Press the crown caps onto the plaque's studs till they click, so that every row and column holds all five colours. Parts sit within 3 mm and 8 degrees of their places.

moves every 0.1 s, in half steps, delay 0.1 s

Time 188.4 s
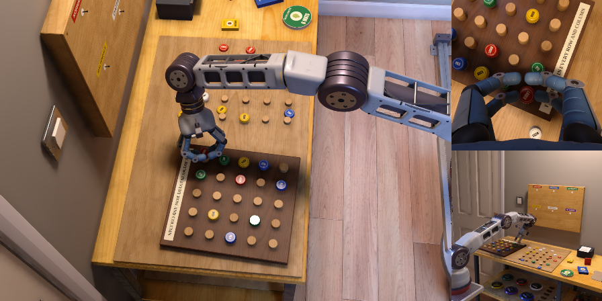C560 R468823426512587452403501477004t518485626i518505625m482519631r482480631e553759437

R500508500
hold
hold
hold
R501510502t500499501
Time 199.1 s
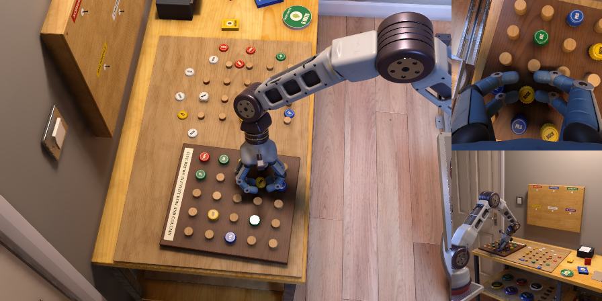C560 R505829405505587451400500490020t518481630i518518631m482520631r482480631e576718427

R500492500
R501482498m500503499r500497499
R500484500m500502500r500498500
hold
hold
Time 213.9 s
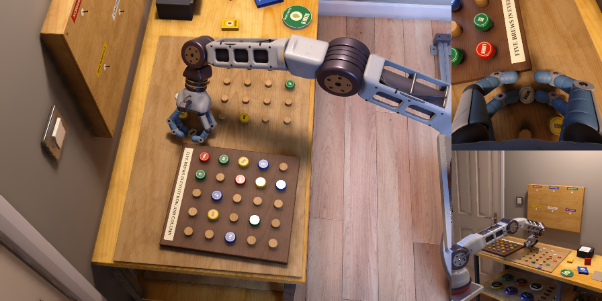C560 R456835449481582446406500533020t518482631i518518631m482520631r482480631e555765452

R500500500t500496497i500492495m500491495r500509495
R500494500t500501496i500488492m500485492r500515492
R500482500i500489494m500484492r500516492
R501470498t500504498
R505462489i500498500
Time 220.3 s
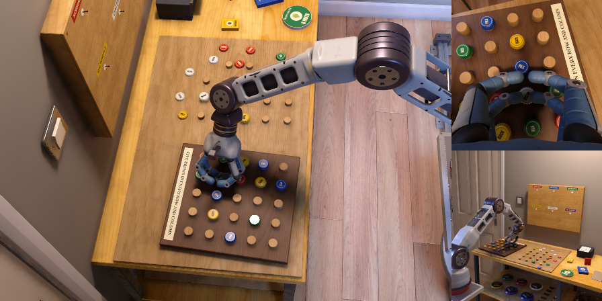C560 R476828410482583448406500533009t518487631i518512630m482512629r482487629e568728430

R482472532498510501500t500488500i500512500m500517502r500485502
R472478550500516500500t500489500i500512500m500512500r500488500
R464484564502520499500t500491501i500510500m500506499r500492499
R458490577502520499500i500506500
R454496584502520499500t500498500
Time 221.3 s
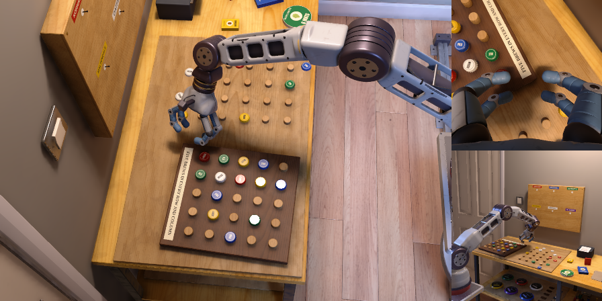C560 R457822445469585458420500560046t518469631i518531630m482531631r482469631e564740444

R455512585503520497500
R461520572502520499500
R469522555502516501500
R481526536502510501500
R490526520
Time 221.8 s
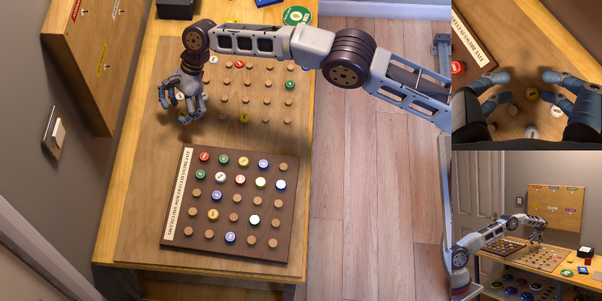C560 R447826464464586465431501572046t518469631i518531630m482531631r482469631e558758452

R494520506502502501500
R498518501
hold
R500502500
hold
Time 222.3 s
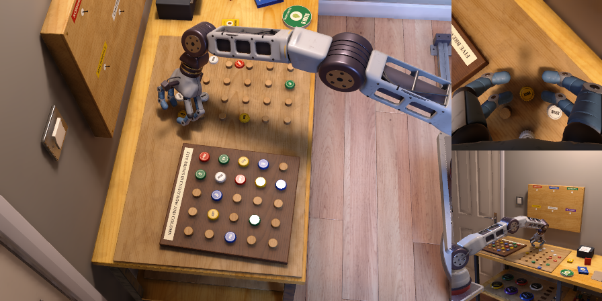C560 R446830466464587466432500573046t518469631i518531630m482531631r482469631e557763453

hold
R500516500i500498500m500498500r500502500
R502530501t500504500i500495500m500495500r500505500
R502530501t500507500i500492500m500491500r500509500
R500518500t500510500i500489500m500489500r500511500
Rt500511500i500489500m500488500r500512500
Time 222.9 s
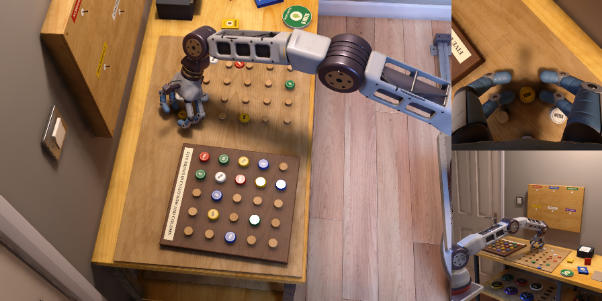C560 R447835466464587466432500573038t518472631i518527630m482527631r482473631e556764454

R501506498t500509500i500495500m500495500r500505500
Rt500506500i500495500
R501504498t500494499i500498499m500496498r500504498
R500500500t500496498i500493496m500490496r500509496
R500496500t500501496i500489493m500485492r500515492
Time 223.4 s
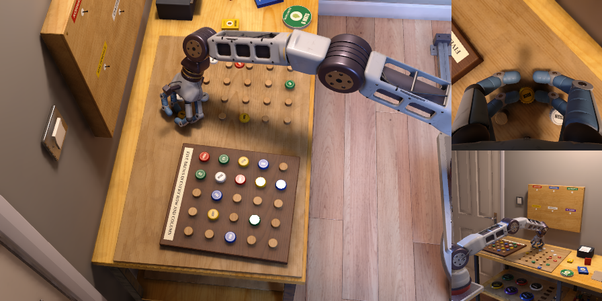C560 R447835466463587466432500573018t518483631i518516630m482520631r482480631e556764454

R500482500t500506496i500488493m500483491r500516491
R501468498i500493496
R500460487t500501499i500497499
R501462477i500500501
R501474482
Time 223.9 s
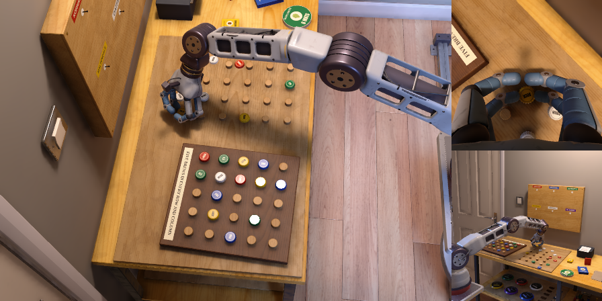C560 R447830465464587466432500573004t518485626i518505623m482520631r482480631e557761453

hold
hold
hold
R501490482
R503482461
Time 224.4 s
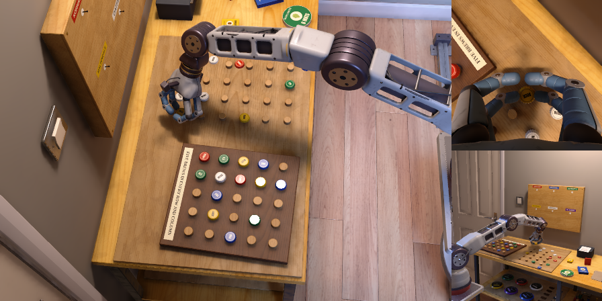C560 R447827462464587466432500573005t518484626i518505624m482520631r482480631e557758452

R505478437
R506486418
R508488404
R508492398
R509494394
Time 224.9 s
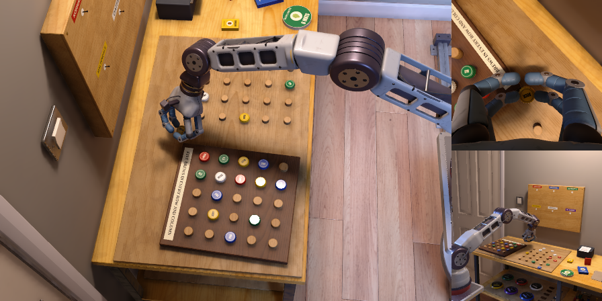C560 R448823443463587466432500573005t518484626i518505624m482520631r482480631e559746442

R509498394
R509500394
R509500394
R509498394
R509498396
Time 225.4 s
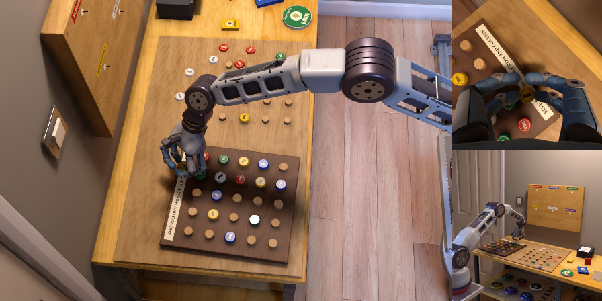C560 R451822412464587466432500573005t518484626i518505624m482520631r482480631e562736425

R507500395
R509500394
R509500394
R508500398
R506500412
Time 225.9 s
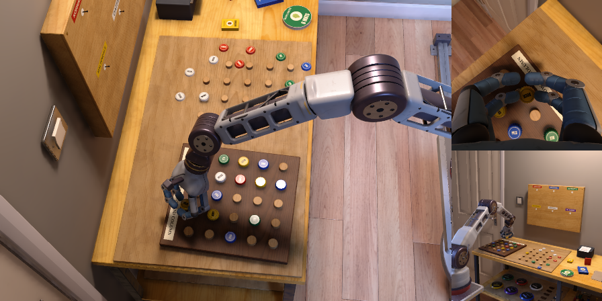C560 R453822387464587466432500573005t518484626i518505624m482520631r482480631e563733414

R506500433
R505504457
R503510478
R500514492
R499514498
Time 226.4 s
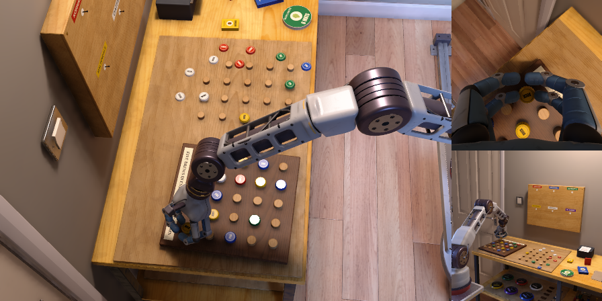C560 R454823374464587466432500573005t518484626i518505624m482520631r482480631e564733406

hold
hold
hold
hold
R501512502t500500501
R501522502i500503502m500487494r500513494
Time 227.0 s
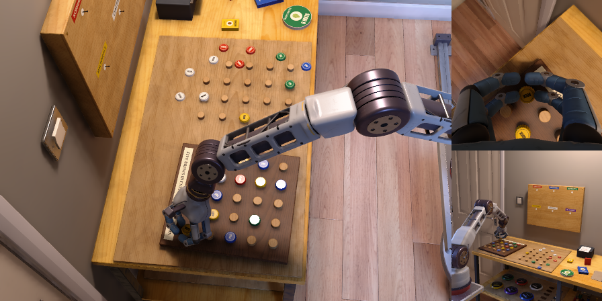C560 R454825374464587466432500573005t518484626i518505624m482520631r482480631e563734406

R501524502t500499503i500509505m500493498r500507498
R499516502t500498504i500512506m500498500r500502500
R500510500t500498503i500511505m500499500
hold
Rm500498499
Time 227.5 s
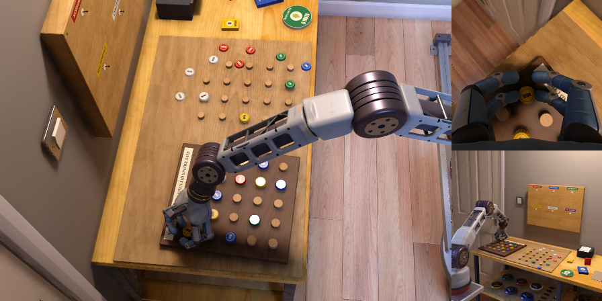C560 R454829374464587466432500573019t518482631i518517630m482520631r482480631e562736406

Ri500501500
Rt500499500i500501500m500499499
R500502500t500495500i500505500m500502499r500498499
R500498500m500503499r500497499
R500490500m500503500
R500482500t500499500r500498500
R500486500
